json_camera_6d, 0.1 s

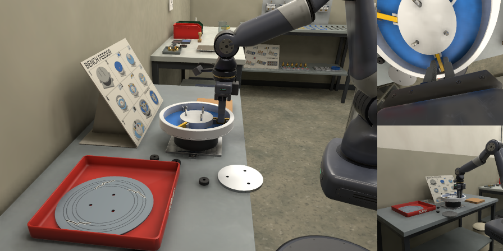R 102 -28 966, -2 90 43, 12 -42 90, 20. Camera 479, 1 -91 -42
{"arm": {"position": [0.102, -0.028, 0.966], "rotation": [-0.992, -0.071, 0.103, 0.124, -0.421, 0.899], "gripper": 0.020}}

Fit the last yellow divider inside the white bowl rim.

{"arm": {"position": [0.101, -0.046, 0.958], "rotation": [-0.999, -0.034, 0.029, 0.041, -0.421, 0.906], "gripper": 0.020}}
